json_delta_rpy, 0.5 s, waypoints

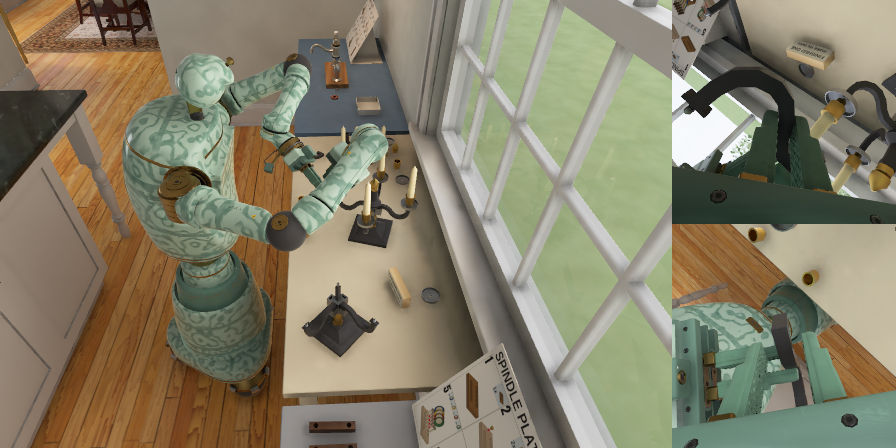R 467 -139 300, -42 40 -82, 60 -56 -58, 31. L 436 -143 281, 59 -56 -58, 26 81 -52, 12. Base. Camera 437 -1107 1023, 3 74 -68, 100 -4 0

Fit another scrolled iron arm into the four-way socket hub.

{"right": {"position": {"x": 0.1, "y": 0.0, "z": 0.0}, "rotation": {"roll": -0.5, "pitch": -0.2, "yaw": 0.0}, "grip": 0.00}, "left": {"position": {"x": 0.4, "y": -0.5, "z": 1.1}, "rotation": {"roll": -0.1, "pitch": 0.0, "yaw": 0.0}, "grip": 0.24}, "base": {"forward": -0.2, "left": 0.6, "turn_left": 0.0}}
